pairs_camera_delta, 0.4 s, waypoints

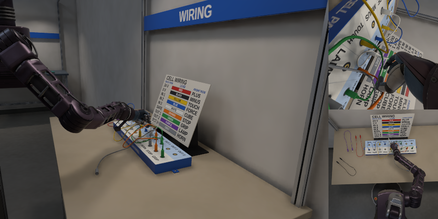R -63 76 1164, 87 49 8, 5 -25 97, 13, tips 14 22 91, 14 57 91, 6 37 62, -8 34 55, -18 32 50. Base. Camera 481, 3 -97 -25

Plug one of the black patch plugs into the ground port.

position x=-10 y=-25 z=-5 rotation rx=-0.1 ry=+0.0 rz=+0.0 grip=+1 thumb thumb_x=+0 thumb_y=+0 thumb_z=+0 index index_x=+0 index_y=+0 index_z=+0 middle middle_x=+0 middle_y=+0 middle_z=-1 ring ring_x=+0 ring_y=-1 ring_z=+1 little little_x=+0 little_y=+0 little_z=+0 | base forward=+0 left=+0 turn_left=+0.0
